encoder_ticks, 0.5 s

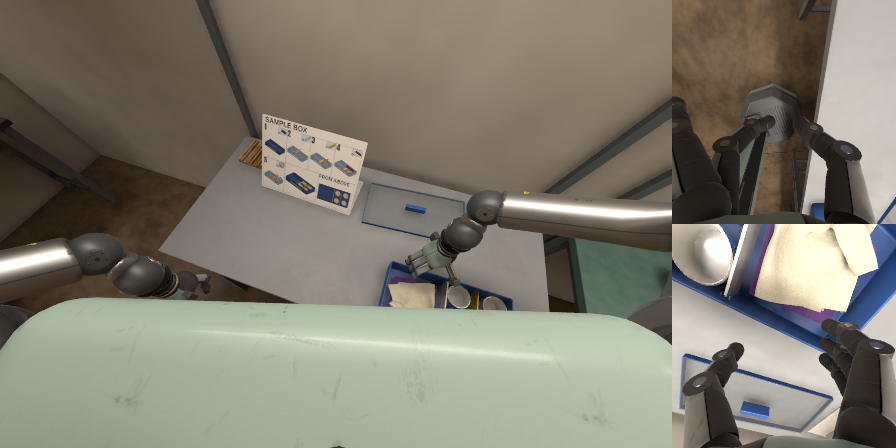R joints 72 60 -111 117 -60 -23 37, 356 -284 115, -2 2 -100, -27 96 2, 90, tips 0 -58 146, 23 50 147, 0 50 147, -23 51 147. L joints 78 93 -123 132 -52 -28 -82, 232 397 146, 1 0 -100, 93 -37 1, 20, tips 0 20 145, 23 -102 129, 0 -18 147, -23 -103 129. Torso joints 916. Base. Camera 118 3 824, 47 1 -88, 3 -100 0
2866,2726,789,3382,1364,1790,2472,90,0,-58,146,23,50,147,0,50,147,-23,51,147,2937,3104,646,3551,1453,1727,1110,20,0,20,145,23,-102,129,0,-18,147,-23,-103,129,916,0,0,2048

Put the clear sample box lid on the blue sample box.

2924,2579,782,3086,1364,1965,2034,54,0,-42,145,23,29,147,0,28,147,-23,30,147,2937,3106,646,3552,1453,1727,1108,20,0,21,145,23,-103,130,0,-18,147,-23,-103,129,916,0,0,2048
